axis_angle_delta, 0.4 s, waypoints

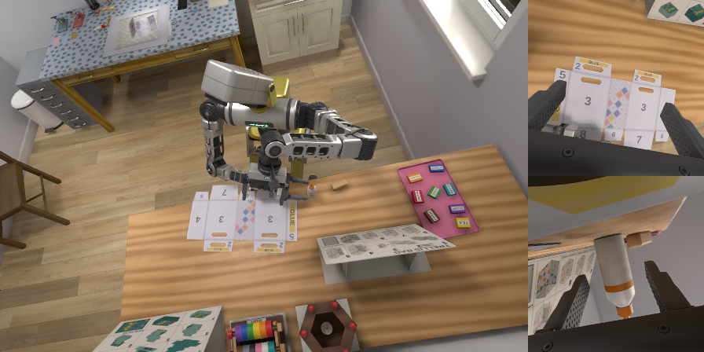R 286 208 48, -7 96 -26, -100 -7 0, 65. L 451 104 333, 47 -18 -87, 10 -96 25, 110. Base. Camera 747 310 1178, -40 -23 -89, -21 96 -16

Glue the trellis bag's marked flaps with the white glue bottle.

right position: -0.3 3.8 -1.0; rotation: -0.35 -0.60 -0.72 0.2; gripper: 4.4
left position: 0.0 0.0 0.0
base: 0.0 0.0 0.0
